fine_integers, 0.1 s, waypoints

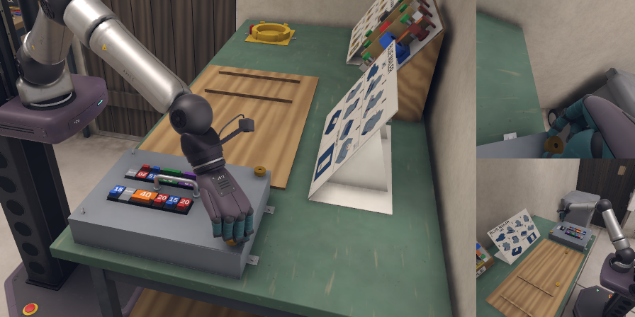R 684 -343 89, 0 1 -100, 76 -65 0, 8, tips 14 30 125, 20 61 125, 7 45 70, -10 41 62, -22 41 56. Base. Camera 844 -919 672, -21 80 -56, 96 26 1
68353,-34260,8903,-28443,-13198,-39,842,1355,2956,12511,2030,6051,12538,693,4545,6982,-1017,4149,6153,-2162,4075,5593,0,0,0

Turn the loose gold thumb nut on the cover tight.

68268,-34362,9010,-28452,-13176,-17,0,1899,3877,12091,1648,5483,12228,692,4540,6986,-1023,4142,6115,-2157,4081,5554,-10,57,-2
